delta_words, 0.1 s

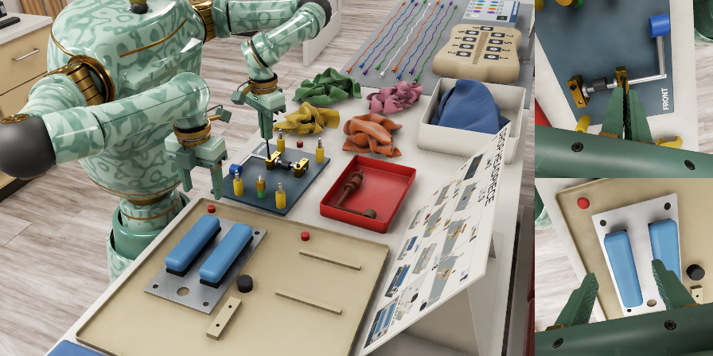R -166 596 826, 1 100 0, 90 0 -44, 64. L -38 620 1083, 1 100 1, -58 0 81, 4. Base. Camera 737, -3 57 82, 100 6 0

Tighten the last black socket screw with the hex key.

R right 1 L down 2 tipaway 0 close 4 B500500500
